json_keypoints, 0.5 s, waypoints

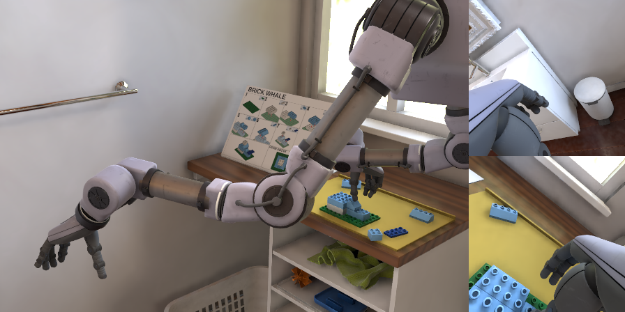R 226 -403 71, 0 1 -100, -40 -92 -1, 43, tips 15 17 124, 23 75 126, 5 75 125, -11 40 66, -27 38 59. L 593 425 154, 0 0 -100, -100 0 0, 96, tips 15 12 123, 26 -105 124, 5 -106 125, -16 -106 122, -40 -102 103. Base. Camera -148 1189 758, 43 -84 -34, -89 -46 1
{"right": {"points": [225.2, -404.4, 190.9, 238.3, -374.5, 71.3, 213.2, -432.1, 70.6], "thumb": [14.9, 16.9, 124.3], "index": [23.0, 74.9, 125.7], "middle": [5.0, 74.7, 125.2], "ring": [-11.3, 40.4, 65.5], "little": [-27.1, 37.9, 59.1]}, "left": {"points": [592.8, 424.7, 273.7, 534.9, 424.7, 153.6, 650.9, 424.7, 153.7], "thumb": [15.0, 12.0, 123.1], "index": [25.9, -105.4, 124.4], "middle": [5.0, -106.2, 125.3], "ring": [-16.1, -106.3, 121.7], "little": [-39.7, -102.0, 103.2]}, "base": [0.0, 0.0, 0.000]}

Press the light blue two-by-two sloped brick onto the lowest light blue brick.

{"right": {"points": [224.4, -407.2, 187.9, 233.8, -384.6, 67.9, 214.5, -429.0, 67.8], "thumb": [15.9, 20.9, 124.3], "index": [23.0, 74.8, 125.8], "middle": [5.0, 75.0, 125.4], "ring": [-11.6, 40.8, 64.8], "little": [-27.4, 37.9, 59.2]}, "left": {"points": [592.7, 424.6, 273.4, 534.7, 424.7, 153.4, 650.7, 424.7, 153.4]}, "base": [0.0, 0.3, 0.000]}
